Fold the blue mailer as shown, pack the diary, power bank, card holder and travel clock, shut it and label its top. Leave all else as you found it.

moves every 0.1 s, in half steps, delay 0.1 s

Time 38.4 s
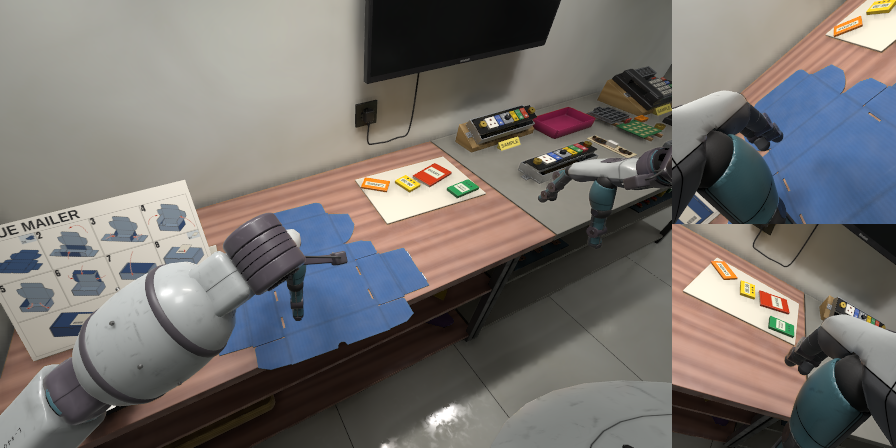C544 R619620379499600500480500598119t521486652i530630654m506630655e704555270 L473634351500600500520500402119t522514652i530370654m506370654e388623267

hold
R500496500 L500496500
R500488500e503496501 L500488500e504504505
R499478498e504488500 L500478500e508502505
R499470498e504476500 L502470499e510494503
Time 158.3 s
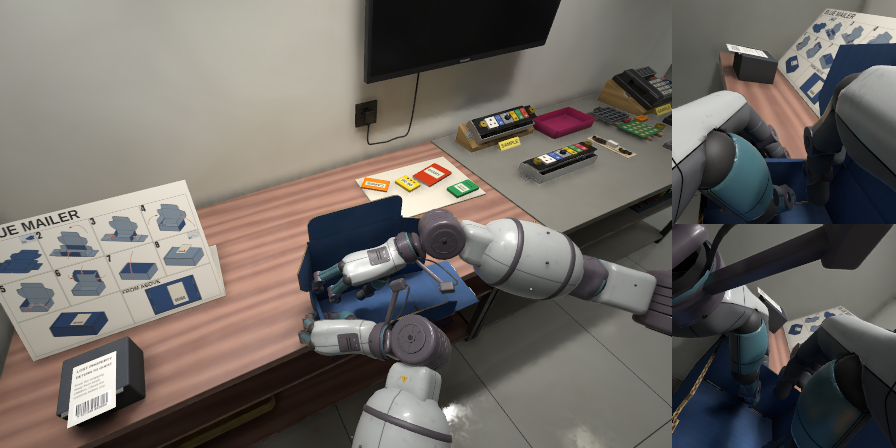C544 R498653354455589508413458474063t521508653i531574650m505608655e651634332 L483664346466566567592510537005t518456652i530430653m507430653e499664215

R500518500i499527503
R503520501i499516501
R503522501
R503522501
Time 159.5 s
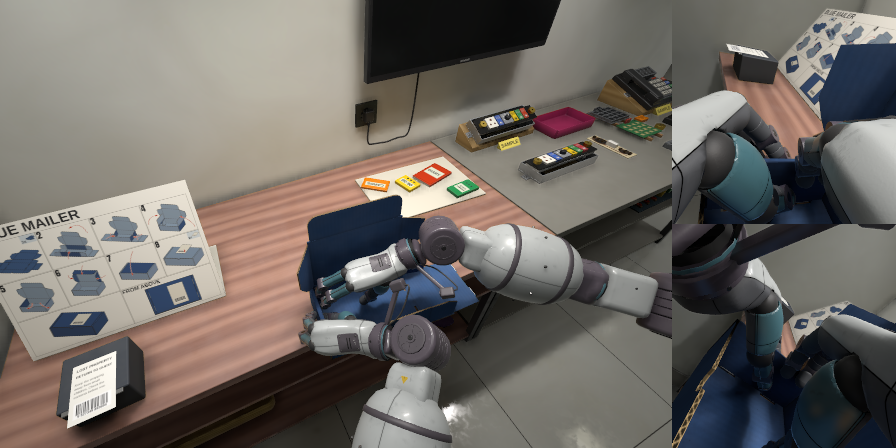C544 R499657355457590508412460474082t521507653i530609654m505609655e653635331 L483664345466566567592510537005t518456653i530431654m505431654e499664215

R508466503500500496500t500499500i500501500m500501500
R504480500500500496500t500496500i500504500m500504500
Rt500494500i500506500m500507500
R497504499501500497500t500490500i500510500m501510500
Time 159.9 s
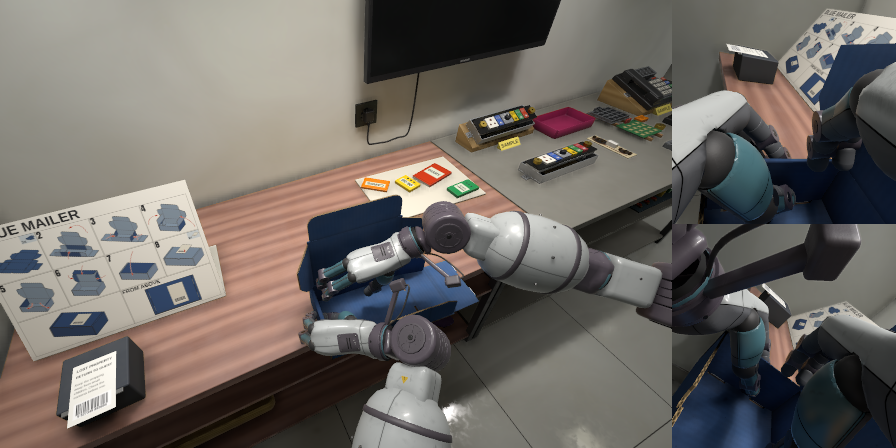C544 R501652355460591509411463474090t521503653i530613654m505613654e653631334 L483664345466566567592510537005t518456653i530431654m505431654e499664215

R496504500500500496500t500489500i500511500m501511500
R495502498
R497504499m500504500
R497510499499500498500
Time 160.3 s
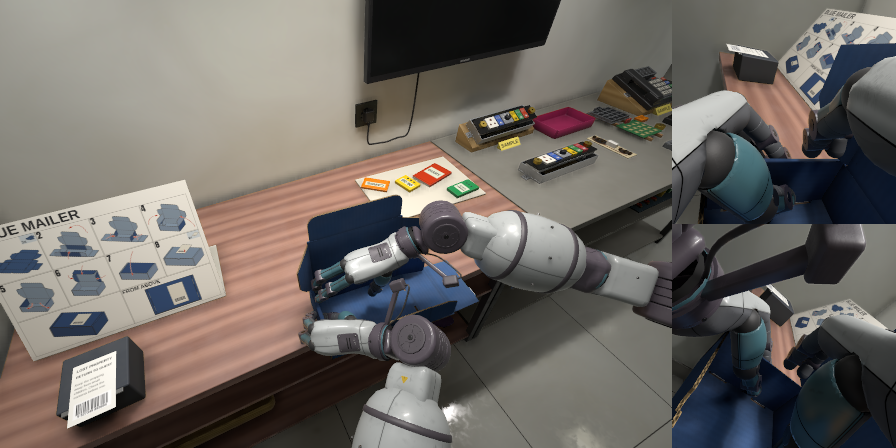C544 R500652355462592509410465473112t521492653i530624654m506624654e652631335 L483664345466566567592510537005t518456653i530431654m505431654e499664215

R497514499
R497516499
R498516501
R498510501
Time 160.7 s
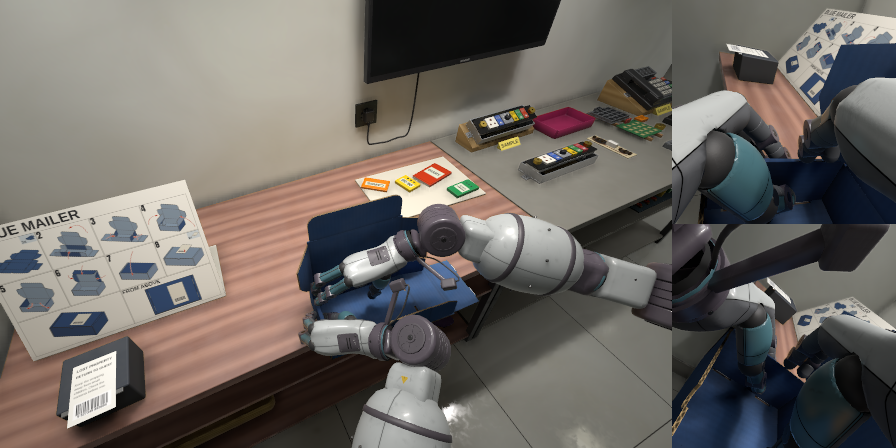C544 R500655355462592509410466474112t521492653i530624654m506624655e651632335 L483664345466566567592510537005t518456653i530431654m505431654e499664215

R500504500
hold
hold
R498504501
R500508500
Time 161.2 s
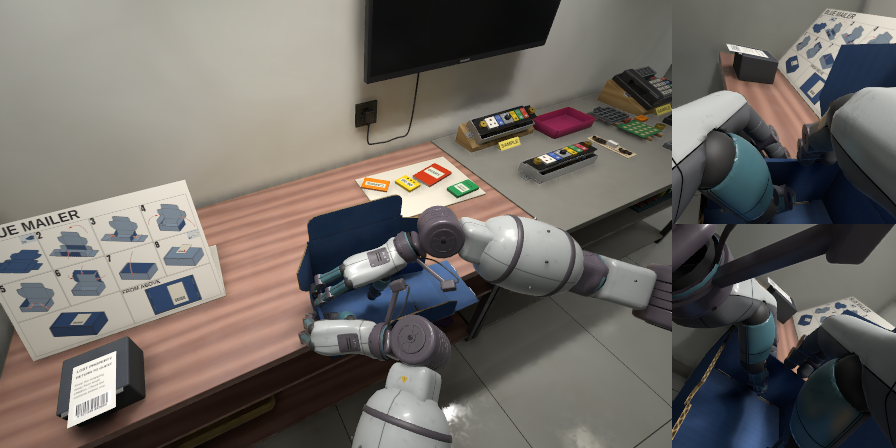C544 R500655355462592509410466474112t521492653i529625654m506624655e651632334 L483664345466566567592510537005t518456653i530431654m505431654e499664215

R501514502i501499501
R503518501
R503522501i501497501
R501526502
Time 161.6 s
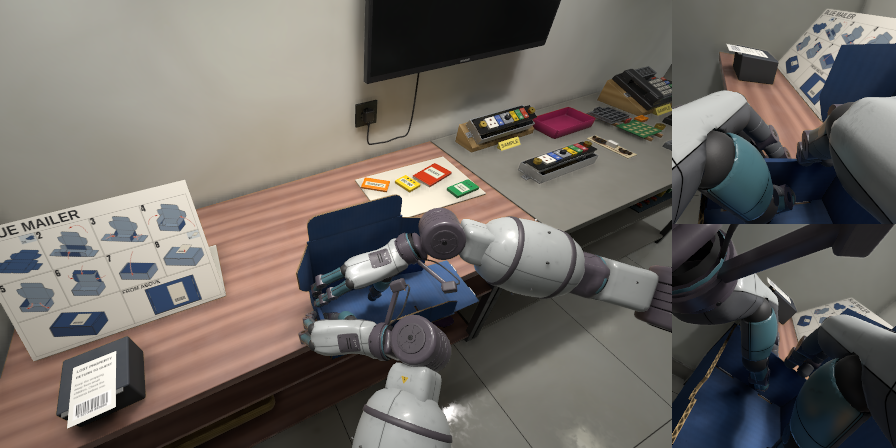C544 R500656355460591509411464474115t521492653i529628654m506627654e652633333 L483664345466566567592510537005t518456653i530430654m505430654e499664215

R501528502502500495500i502494501m500497500
R501532502
R501536502i502491502m500495501
R501540502i502490503m500493501
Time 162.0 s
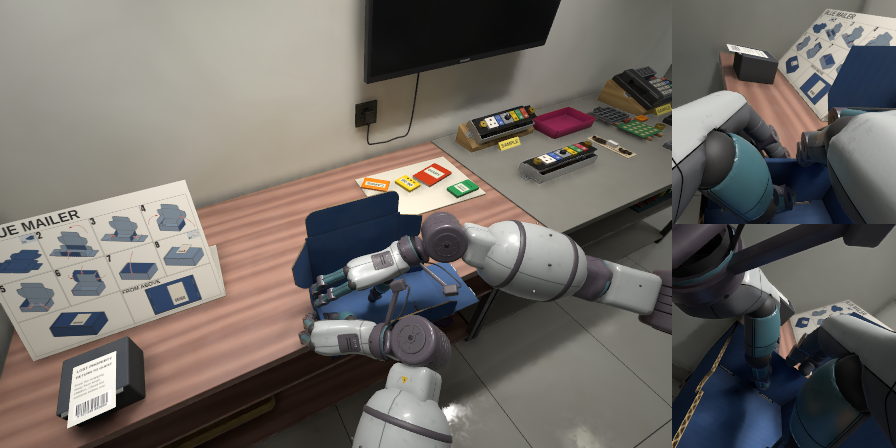C544 R500657355458590509412462474117t521492653i529630653m505629653e653633332 L483664345466566567592510537005t518456653i530430654m505430654e499664215

R501542502i503488504
R501544502i503486504m501490502
R499546503i503484504m501488502
Ri503482505m501486502
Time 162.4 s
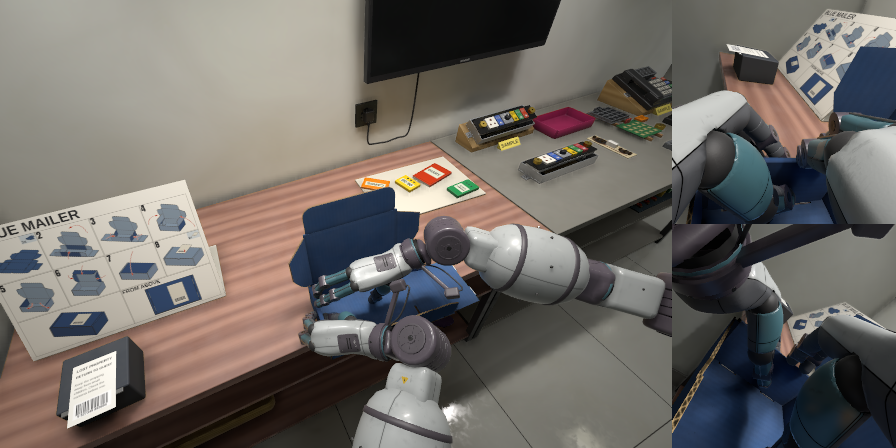C544 R501659355455589508413458474119t521492653i528631652m505632653e655634331 L483664345466566567592510537005t517456653i530430654m505430654e499664215

Ri504481505m501484502
Ri504481504m501483502
Ri504480504m501481502
Ri504480504m501480502
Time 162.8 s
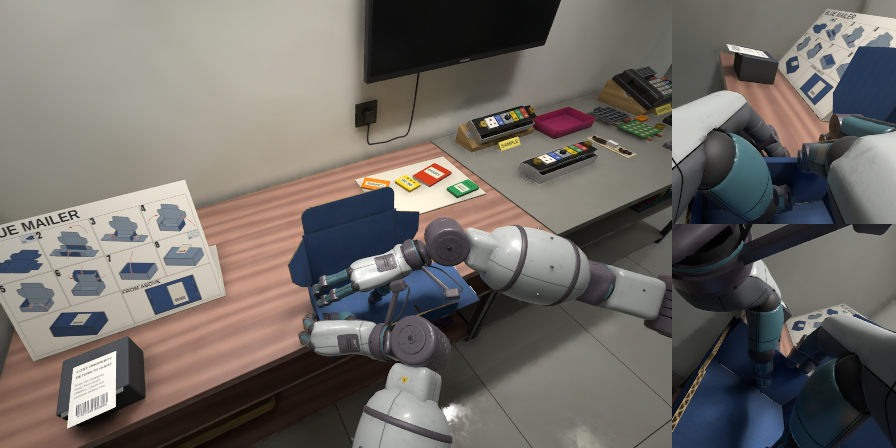C544 R501659355454589508413458474118t521492653i529628653m506631653e655635330 L483664345466566567592510537005t517456653i530430654m505430654e499664215

Ri504480504m501479502
Ri504480504m501478502
R498544501504500477500i504480504m501478501
R498546501505500474500i504480504m500477501
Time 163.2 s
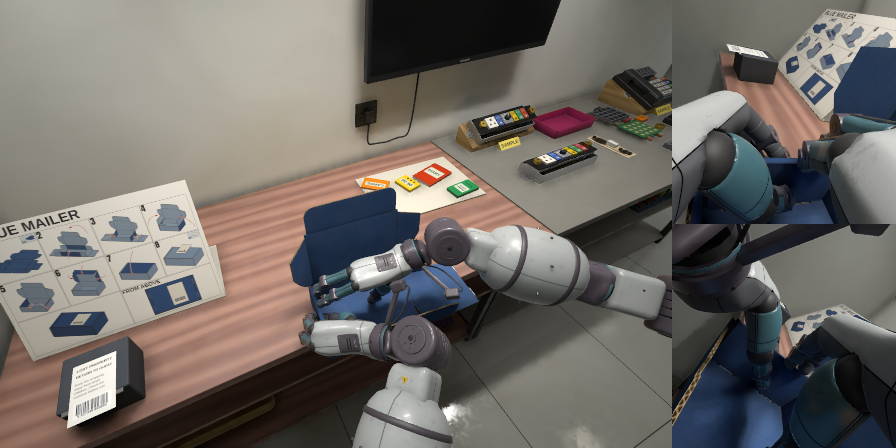C544 R501658355454588508413457474116t521492653i529626654m506629654e655635330 L483664345466566567592510537005t517456653i530430654m505430654e499664215

R498548501506500472500i504480504m500477501
R498550501508500469500i504479504m500476501
R499552503m500475501
Ri505478504m501474500
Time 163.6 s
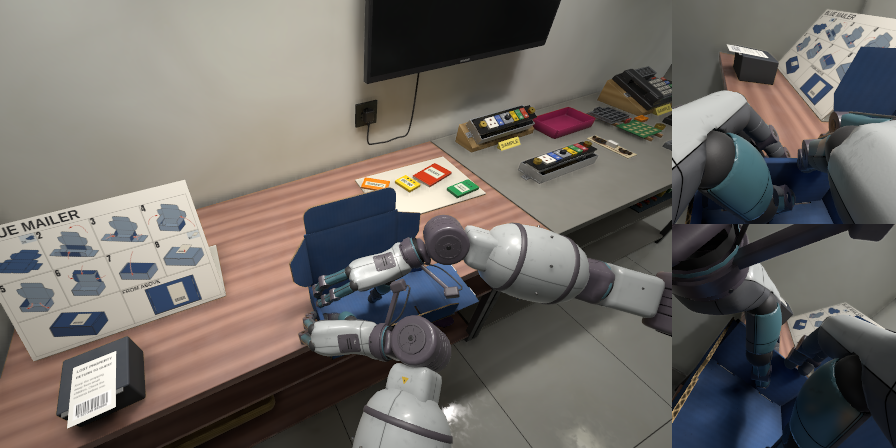C544 R501658355456589509412460473115t521492653i529626654m506629654e654634331 L483664345466566567592510537005t517456653i530430654m505430654e499664215

R501556502m501473500
hold
Ri505478503m500472500
Lt500492498m501501499
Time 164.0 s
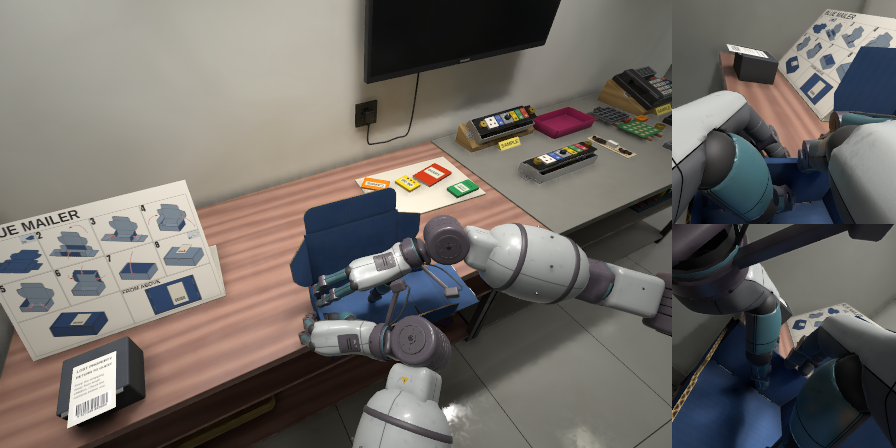C544 R501658355456589509413459474114t521492653i529625654m506628654e654634331 L483664345466566567592510537005t517456653i530430654m505430654e499664215

R501558502i505478503m500471499 L498504501t500496499i500503499
R498558501i505475504m500489500 L498502501t500501500i500500499m499500500
R497554499i504469506m500516501 L501500502500500500500i500500499m499500500
R497556499i504467506m500522501 Lt500502500m499499500
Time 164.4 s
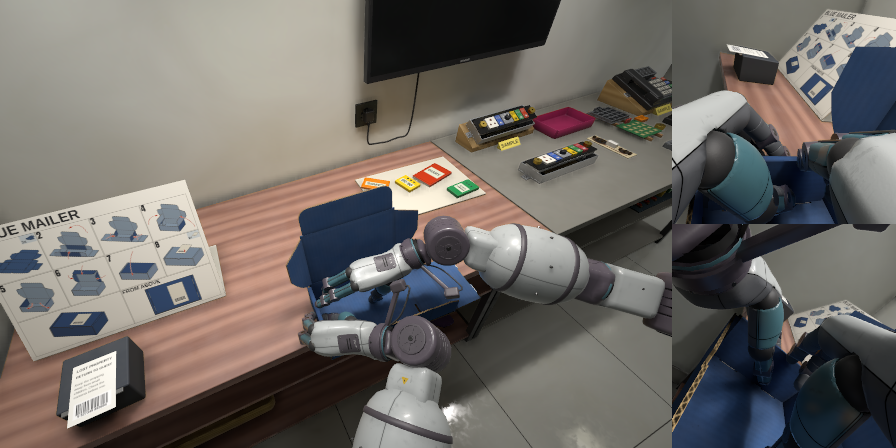C544 R501659355457590509412460474105t521493654i530633652m506603654e655634331 L483664345466566567592510537008t517457653i530428654m506429654e499664215

Ri504465506m500517500 L498500501i500501500
Rt500497499i504462506m500508499 Lt500503500i500499500m500498500
Rt500501500i502485504m500498499 Lt501506500i500495500m501493500
Rt500504501i501492503m500495500 Lt502509500i499490500m501489500
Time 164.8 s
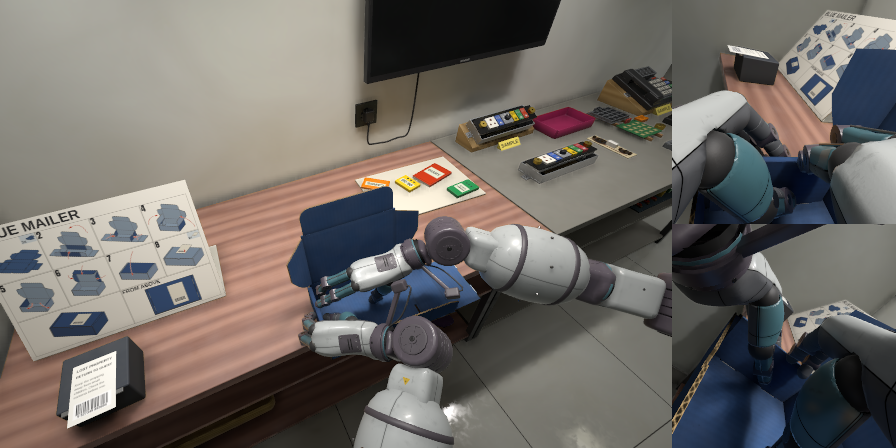C544 R502659356456590509412460474115t521493654i530633652m506624655e655634331 L484663345465566567592510537012t517459653i530426654m505427654e499664214

Ri500494502 Lt503511500i499487500m501488500
Ri501493503 Lt503509500i500489500m500490500
R487548499 Li500494500
Rt501499500
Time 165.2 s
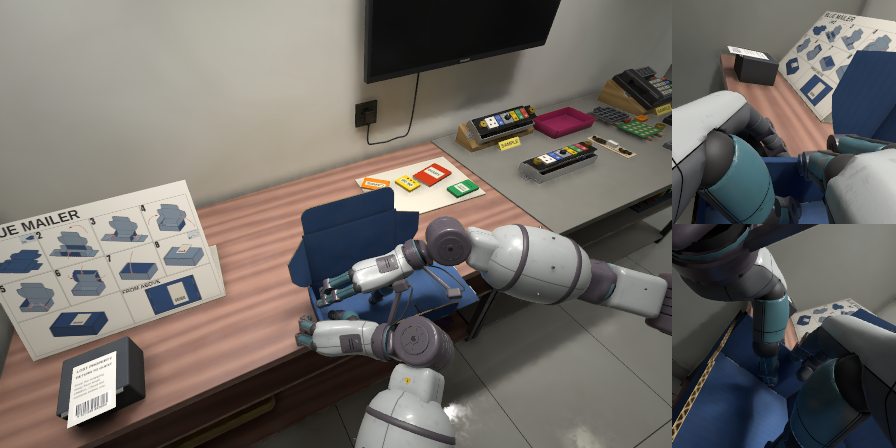C544 R503660356458590509412462473109t520500655i527639649m506618655e655634331 L484663345465566567592511537037t520470653i530413654m506414654e499664214

L493508505
L489510506
L488510507
hold
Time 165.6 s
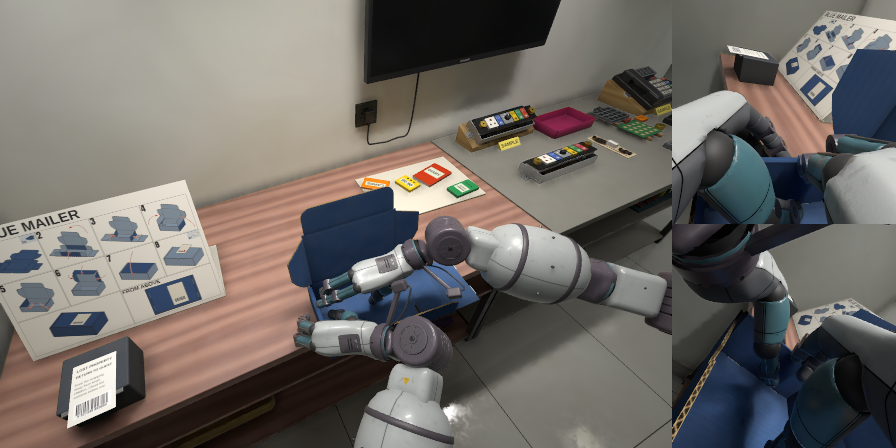C544 R503660355459591510411462473108t520500655i526639649m506618655e655634331 L483663345465566567592511537039t521472653i530412654m506412654e499664214

L493508503
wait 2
Lt501499500m500501500
L493508505t501496500i500503500m500504500
Lm500505500
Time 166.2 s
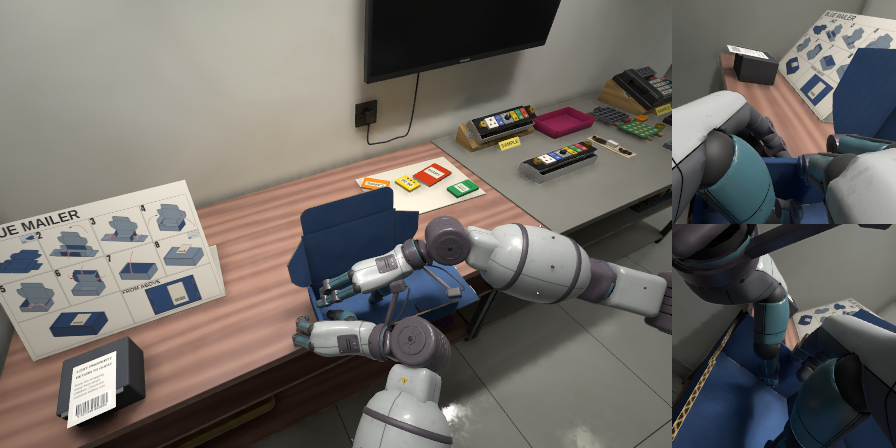C544 R503660355459591510411462473108t520500655i526639649m506618655e655634332 L483664345465566567592511537039t521472653i530412654m506412654e499664214

L495508504i500504500m500505500
L495508504t500497500i500504500m500505500
Lm500505500
Lt500497500i500504500m500505500
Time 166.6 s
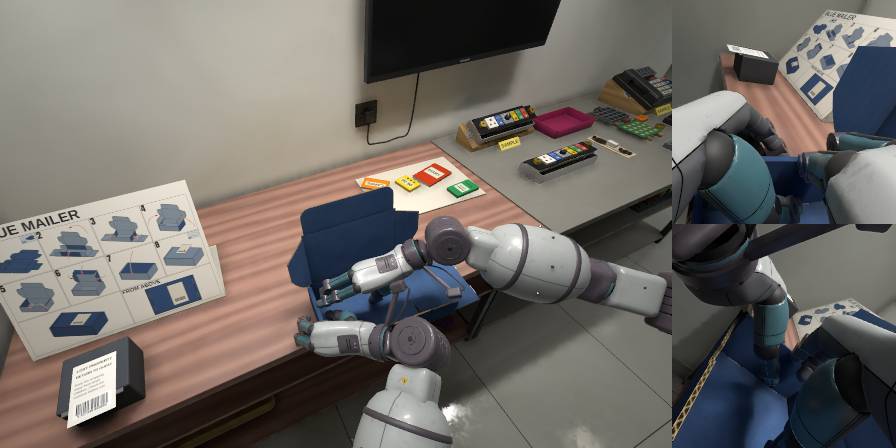C544 R503660355459591510411462473108t520500655i526639649m506618655e655634332 L483664345465566567592511537029t522467653i530417654m506419654e499664214

R485544499 Lt500497500i500504500m500505500
R487524501502504482500 Lm500505500
R492498501501504485500 Lt499497500i500504500m500505500
R495476504502504489500 Lt499497500i500504500m500505500
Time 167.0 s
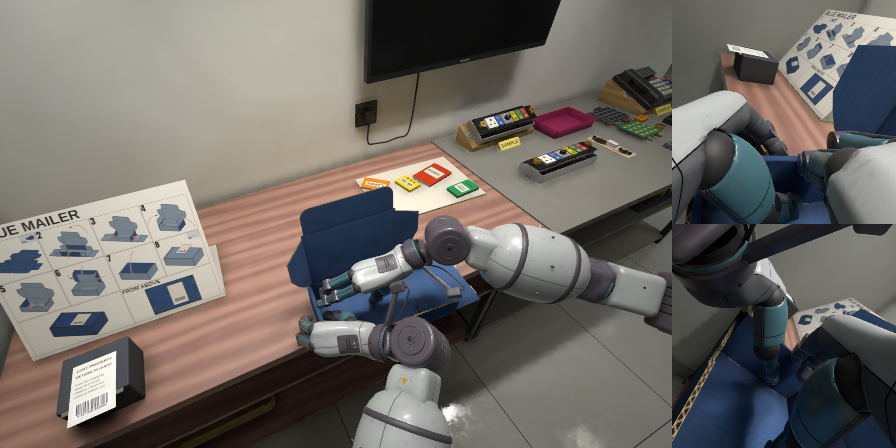C544 R503660355459591509411463473108t520500655i526638650m506618655e655634332 L483664345465566567592511537022t522465653i530420654m506424654e499664214

R506458504502506493500 Lt500497500m500505500
R533454509497508497500t500497499m500502500 Lt500496500i500504500m500505500
R558460512492510497500t500493499i500498501m500506500 Lt500501500i500504500m500505500
R567470509484518491500t500488497i501500500m500511500 Li500504500m500505500
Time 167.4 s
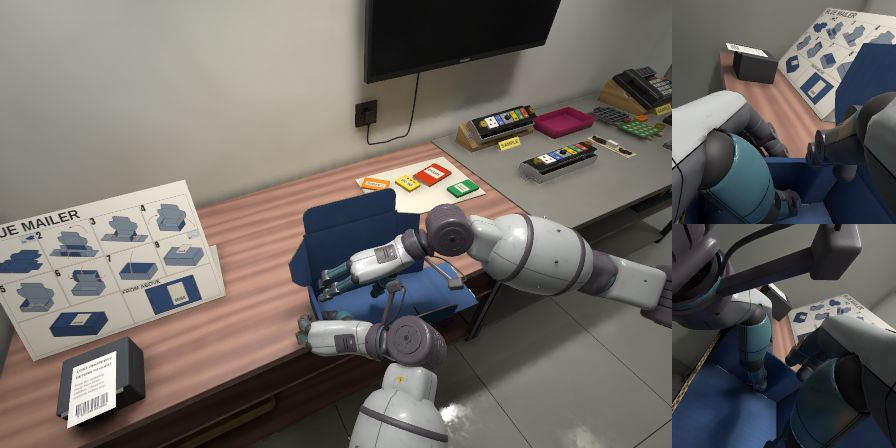C544 R507651357462592509409465479106t521498655i529629653m506619655e660630333 L482665346466566567592510537012t521461653i530425654m506431655e499664214

R566474500476528488500t500493499i500498501m500507500 Li500504500m500501500
R566478492471534485500t500494499i500501500m500506500 Li500504500
R565478490466536485500t500499500i500502500m500501500 Li500504500
R565482490465538486500t500496499i500505498m500505499 Li500504500
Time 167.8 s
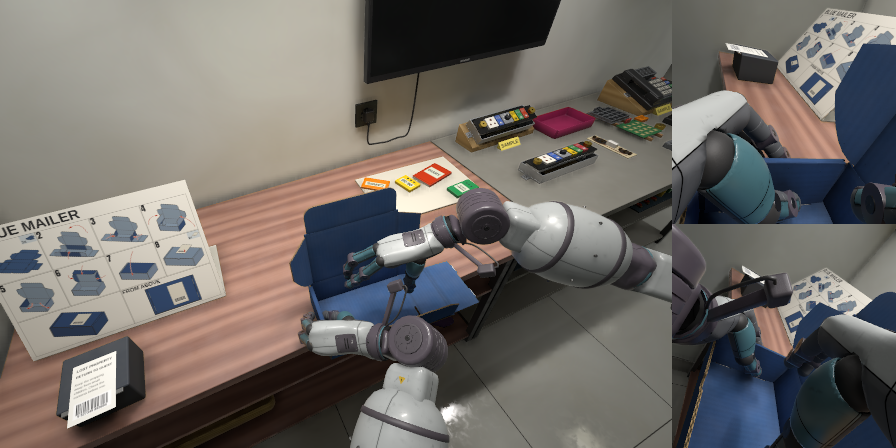C544 R520646357470595501405470500119t521488652i530627654m506628655e668628332 L482665346466566567592510537011t521463653i530429654m506433655e499664214

R564484493466538489500t500499500i500501500m500501500 Li500505500
R561490496468538495500t500496498i500504498m500504498 Lt500497500i500501500m500501500
R556496502468540501500t500498499i500501499m500502499 Lt501493499i500503499m500503499
R555500503469540503500t500494497i500505497m500505497 Lt501488497i500505497m500504498
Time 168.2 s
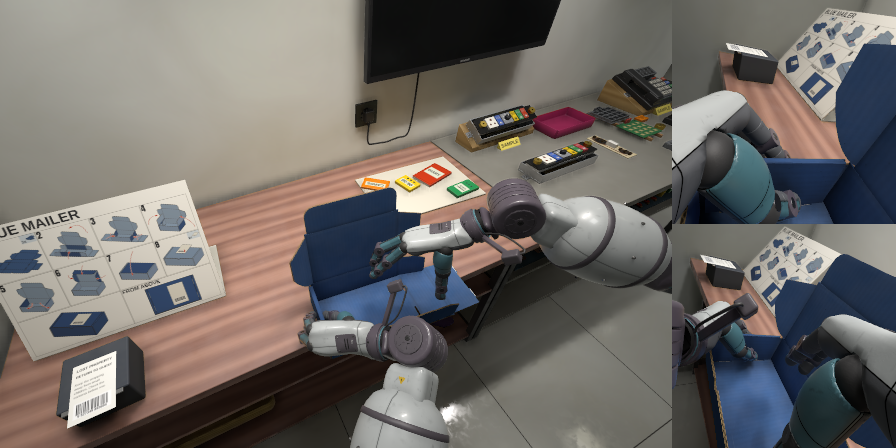C544 R535642355474595482409482537119t521485651i530631653m506632654e681626325 L482665346466566567592510537009t521462653i530433655m506433655e499664214

R556500502470540505500t500498499i500502499m500502499 Lt501489497i500506497m500504498
R555498503470540505500t500495497i500505497m500504497 Lt501489497i500507497m500505498
R553500505470540505500t500498499i500502499m500502499
R551504515473538513500t500495497i500505497m500505497
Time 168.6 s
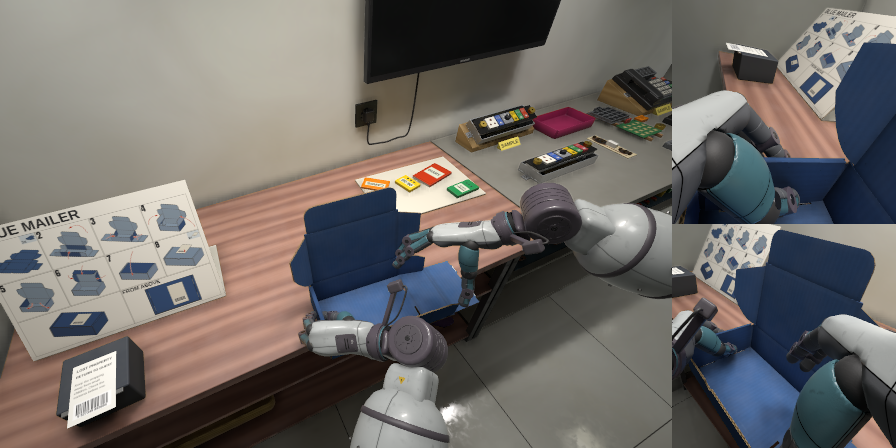C544 R545641355465589471423490563119t521482650i530634651m506635652e690626318 L482665346466566567592510537005t522459652i530434654m505435654e499664214

R546508525474534521500t500498499i500502499m500502499
R544510530475534524500t500495497i500505497m500505497
R542512531477534524500t500498499i500502499m500501499
R535514530477532524500t500496497i500505497m500504497
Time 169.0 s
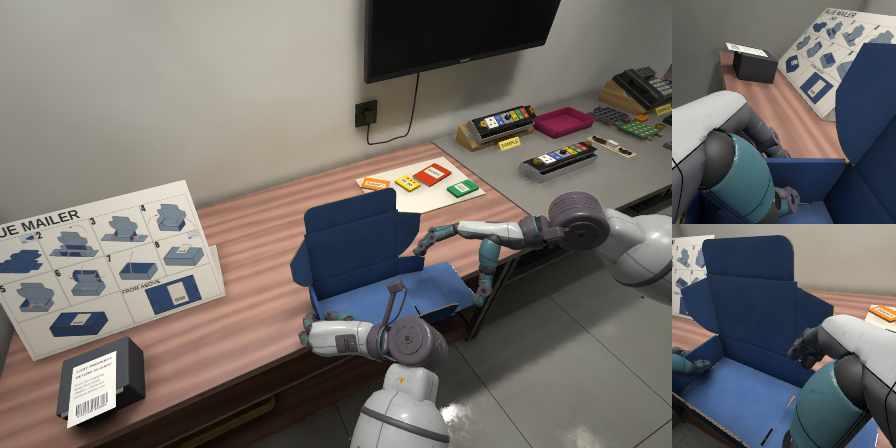C544 R555642360445577466444497583119t521478647i530638648m506639649e701626306 L482665346466566567592510537005t521460653i530434654m505435654e499664214

R522518530478532526500i500501499m500501499
R502522533481530524500t500496497i500504497m500504497
R480526531484526521500t500498499i500502499m500502499
R456534513490516514500t499495497i500505496m500505496
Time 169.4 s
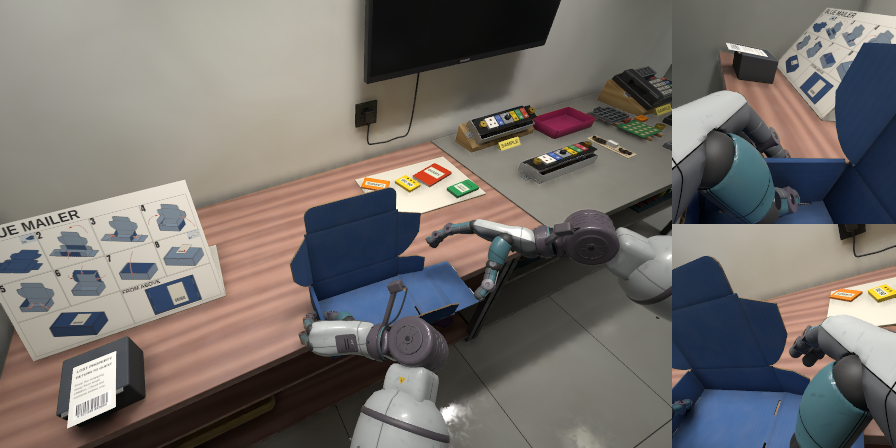C544 R559644367425559470465503593119t521474644i530642646m506642647e703632294 L482665346466566567592510537005t521460653i530434654m505435654e499664214

R438542489t500498499i500502499m500502499
R432544479t499495497i500505496m500505496
R433544476t501493495i500507494m500507494
R434544478t501491492i500510491m500510491
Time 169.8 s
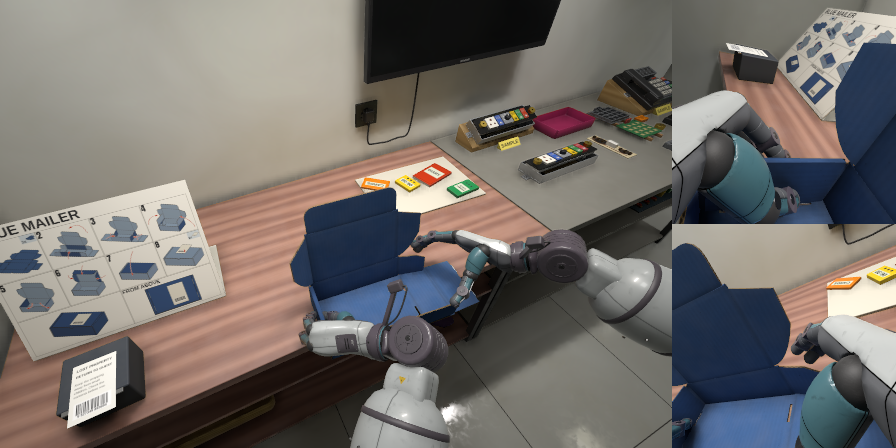C544 R548652367420553473471505596119t521470642i530646643m506646644e690644289 L482665346466566567592510537005t522460653i530434654m505435654e499664214

R438540478t501491492i500510490m500511490
R460526485t500493493i500509490m500508492
Rt500495495
Rt501498497i500503498
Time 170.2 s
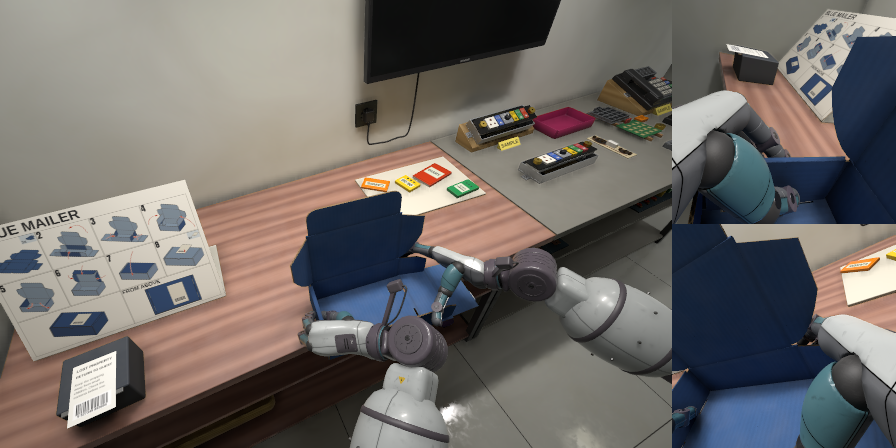C544 R536659362420553472471505595119t521456632i530658632m506658633e680651286 L482664345465566567592511538004t522459652i530434654m505434655e499664214

Ri500500501
Rt501502501i500497504m500499502 Lt500491498m501507497
R497498499501506497500t500506505i500493507m500495506
R499494498502510495500t500509509i500491508m500492508
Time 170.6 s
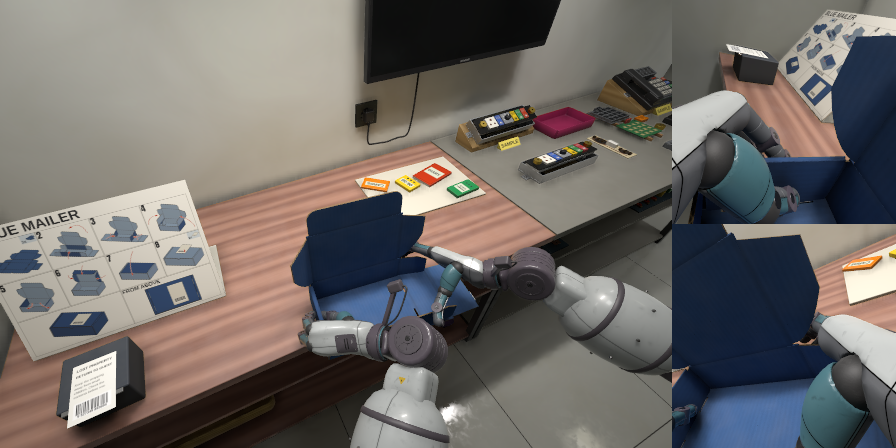C544 R536659362420553472470506595119t521455629i530659631m506659632e680651287 L482664345465566567592511538004t522459652i530434654m505434655e498664214

R501490497502512493500t501513511i500489509m500489509
R502488499502512493500i501489509m500489509
R500490500t502507505i501489509m500489509
Rt501500499i501489509m500489509
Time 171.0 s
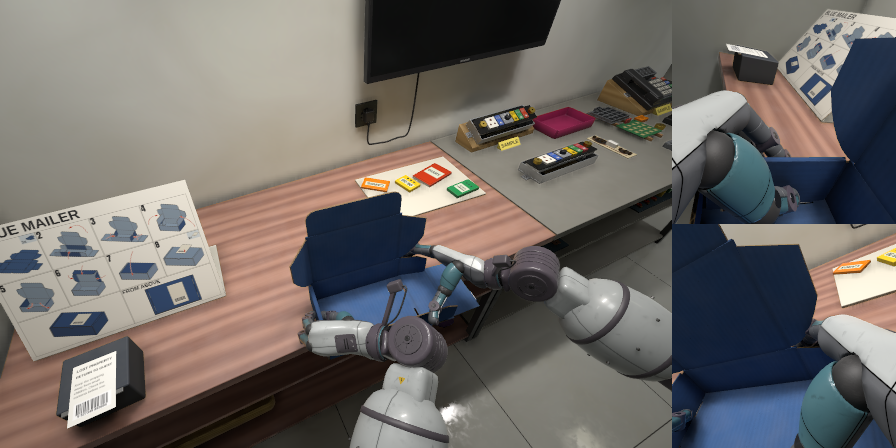C544 R537658362421557476476507597119t520463637i529649640m506649642e677653283 L482664346465566567592511538004t522459653i530433654m506434655e498664214

R500500500502502499500t501500499i500500499m500501499
Rt500503501i500501498m500503497
Rt500505503i501503496
Rt500505505i501498501m500499500
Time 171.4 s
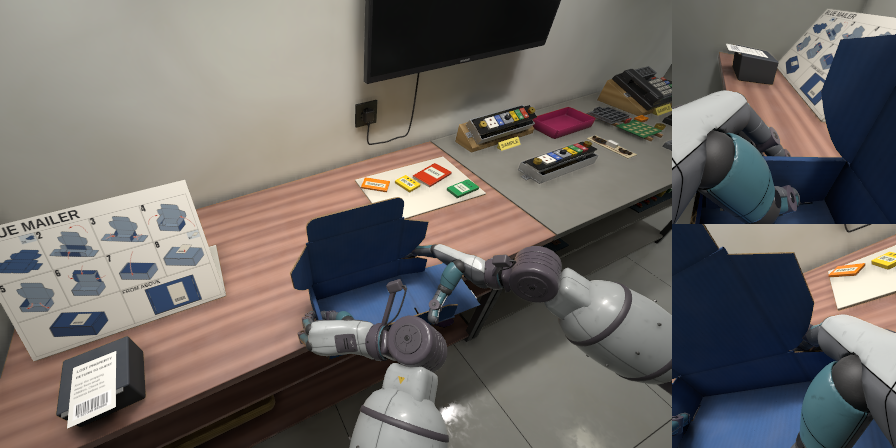C544 R537657363421557478478507597119t521462636i529644644m506644646e676654282 L482665346465566567592511538004t522458653i530433654m506434655e498664214

hold
hold
hold
R500500500t500502501i500498502m500499501
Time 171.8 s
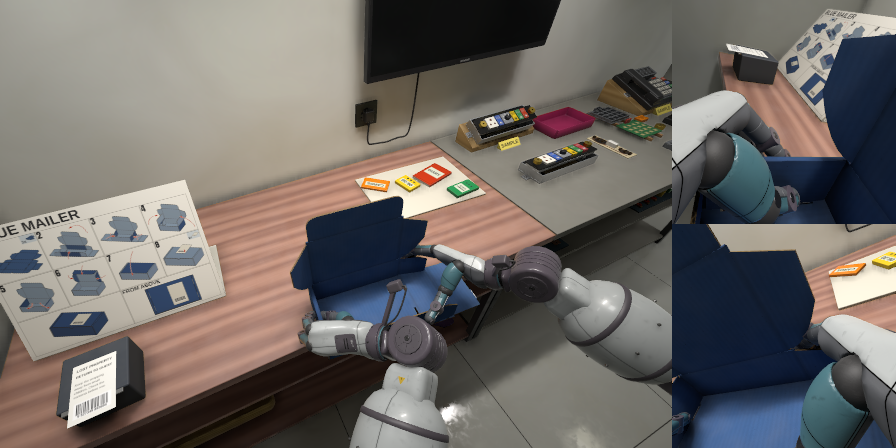C544 R537657363421557478478507597119t522466641i529644644m506643646e676654282 L482665346465566567592511538004t522458653i530433654m506434655e498664214

Rt500502501
Rt500502501i501497502m500499501
Rt499503501i501496502m500498501
Rt499503501m500498501 L502504499498500501500t499487496i499510496m501509495
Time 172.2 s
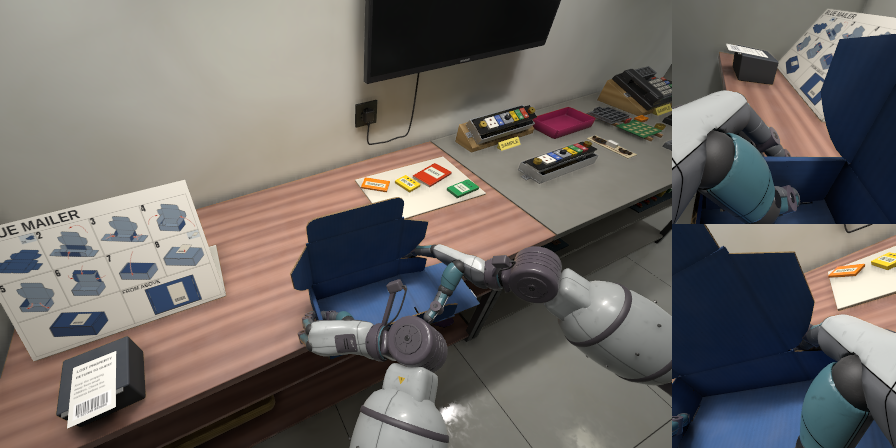C544 R537657363421557478478507597119t522468642i529643645m506643647e676654282 L482665346465566567592511537004t522458653i530433654m506434655e498664214

Rm500498501 L504508500498500505500t500478492i499516493m501512493e493498503
Rt499502501i501497502m500497502 L504512500496500512500t501475491i499517493
L504514500494500513500i499518493m501513494
L504516500494500513500m501512494
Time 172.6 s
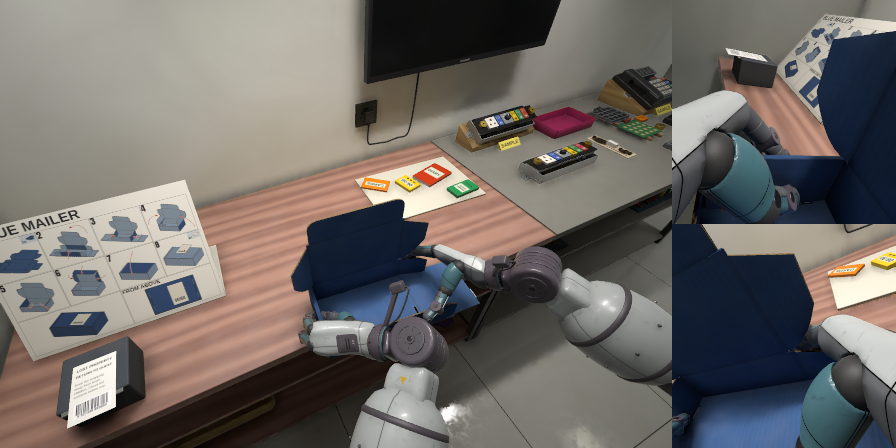C544 R537657363421557478478507597119t523471642i529642646m506642647e676654282 L482665346462565566591515537003t522458652i531433654m506435654e497663215

L504518500494500513500i498519492
L504520500493500511500t499476491i497520491
Rt495501500 Lt501475491i497519492m500510496
hold
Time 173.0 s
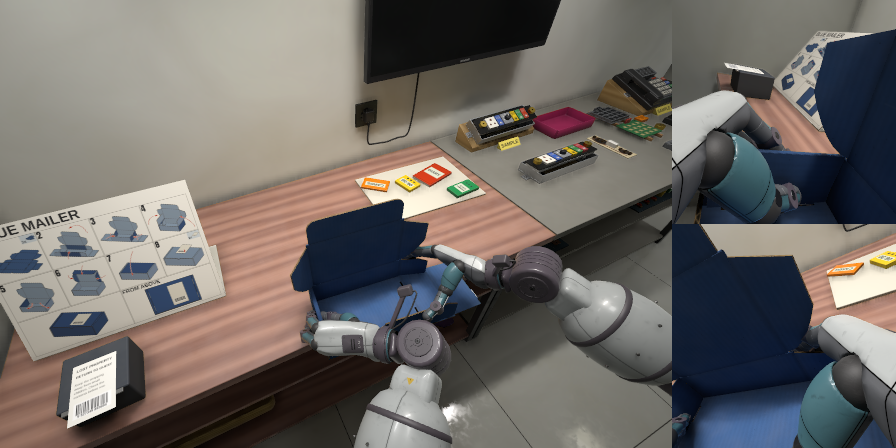C544 R537657362421557478479508597119t524471643i529642646m505641648e676654282 L482665346456563564589525537002t524457652i532432655m506435654e497663216

hold
hold
L498512501499502492500t500484495i497513495m501506497
L496506501503504484500t500496499i499503499m500502499
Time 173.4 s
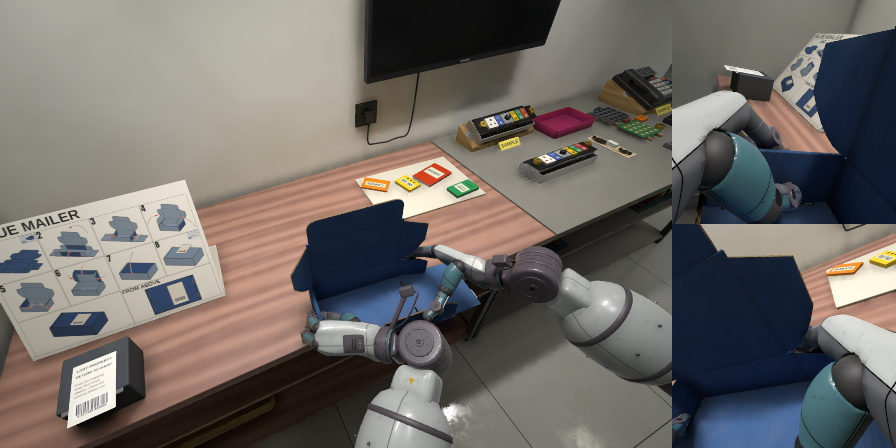C544 R537657362421557478479508597119t524471643i529642646m505641648e676654282 L482665346456563564589525537002t525456652i533432655m505435655e497663216

L494500502505504479500t500501500i500499500m500499500e497500493
L493496505505502479500
Li501498500m500499500
L498494501500500496500i500499500m500501500
